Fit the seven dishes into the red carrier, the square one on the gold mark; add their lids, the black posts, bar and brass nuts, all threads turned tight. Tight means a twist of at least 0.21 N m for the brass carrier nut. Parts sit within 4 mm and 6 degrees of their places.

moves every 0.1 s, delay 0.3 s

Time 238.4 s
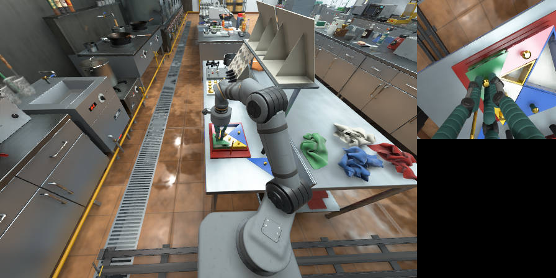C549 R514651386500600500472500596015e540561336

R500512500
R500509500
R500505500
R500502500
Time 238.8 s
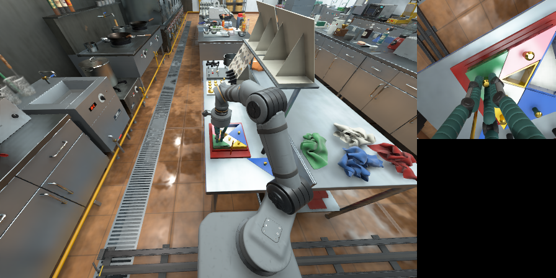C549 R514655385499600500472500596015e540562336

hold
hold
R500500500500500500518
hold
hold
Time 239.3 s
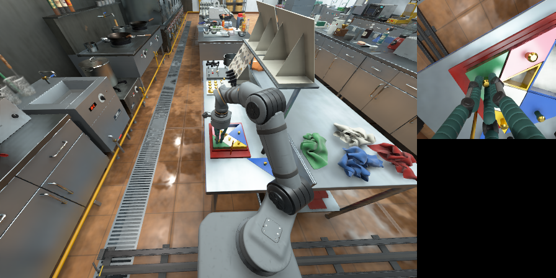C549 R514657386499600500472500596015e540563337

hold
hold
hold
R502492500500499500500
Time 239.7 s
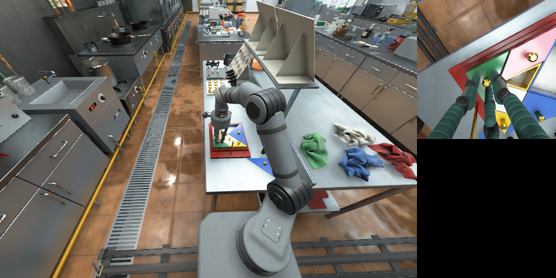C549 R514657386499600500472500596031e540563337

R505477501500498500500
R519468503500490500500
R540469504500476500500
R557478500500463500500
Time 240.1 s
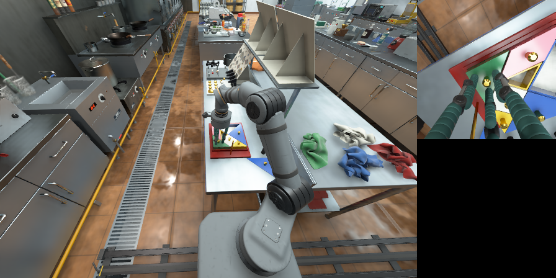C549 R514656385499600500471500596033e540562336

R564490491500455500500
R562501480500452500500
R558507471500450500500
R554512463500450500500
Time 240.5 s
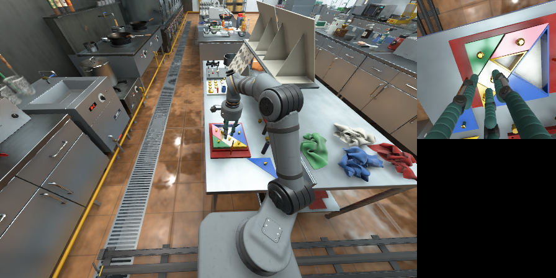C549 R529644386499600501442499581033e550557332

R550516458500450499500
R546520456499450499500
R543522456499451500500e524497470
R538522464499461500500e521501477
